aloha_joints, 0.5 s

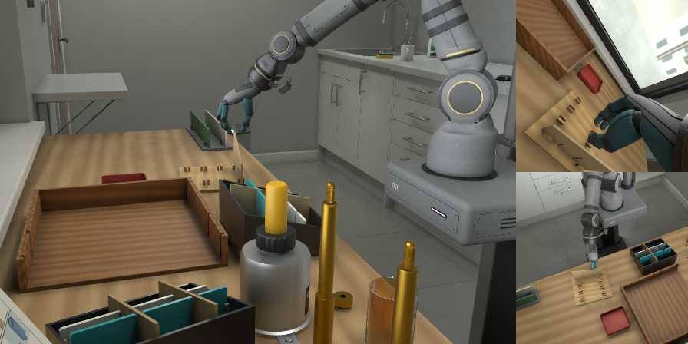R joints 42 17 8 110 16 14 -41, 473 -261 134, -1 -20 -98, 98 -20 3, 17, tips 13 25 104, 18 54 106, 4 54 105. Torso joints 537. Base. Camera 761 921 401, -27 -92 -29, -96 28 1
[0.737, 0.297, 0.144, 1.926, 0.272, 0.240, -0.722, 0.21, 0.013, 0.025, 0.104, 0.018, 0.054, 0.106, 0.004, 0.054, 0.105, 0.537, 0.000, 0.000, 0.000]

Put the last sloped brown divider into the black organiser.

[1.098, 0.419, 0.415, 1.878, 0.458, 0.262, -1.152, 0.22, 0.013, 0.024, 0.104, 0.018, 0.054, 0.106, 0.004, 0.054, 0.105, 0.537, 0.000, 0.000, 0.000]
